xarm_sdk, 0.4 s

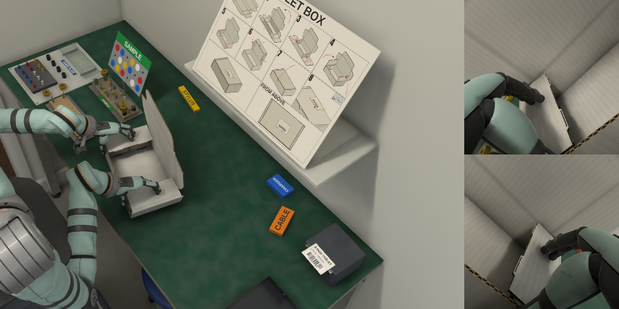R 381 -19 64, 20 -6 -98, 93 -30 21, 81, tips 13 -8 104, 18 87 104, 4 88 103. L 432 183 64, 22 -3 -98, -96 16 -22, 81, tips 13 9 103, 18 -82 106, 4 -91 105. Base. Camera 11 -763 1216, 45 47 -76, 77 -63 6
right.set_servo_cartesian([380.8, -18.8, 64.0, 167.7, -0.2, 72.1])
right.set_gripper_position(850)
right.move_thumb(12.6, -8.2, 104.0)
right.move_index(18.3, 86.7, 104.3)
right.move_middle(3.9, 87.8, 102.7)
left.set_servo_cartesian([432.4, 183.0, 64.3, -167.2, 0.2, -99.2])
left.set_gripper_position(850)
left.move_thumb(12.9, 9.0, 103.1)
left.move_index(17.7, -81.6, 106.2)
left.move_middle(3.7, -91.2, 105.0)
base.move(0.0, 0.0, 0.0)

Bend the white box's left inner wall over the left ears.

right.set_servo_cartesian([378.5, -19.1, 69.8, 170.8, 2.6, 76.8])
right.move_thumb(12.8, -9.1, 103.7)
right.move_index(17.7, 87.7, 104.9)
right.move_middle(3.7, 87.9, 105.5)
left.set_servo_cartesian([433.7, 183.6, 51.5, -170.1, -0.1, -99.2])
left.set_gripper_position(710)
left.move_thumb(12.8, 4.0, 103.5)
left.move_index(17.7, -74.6, 107.5)
left.move_middle(3.2, -73.5, 106.9)
base.move(-0.1, 0.1, 0.0)
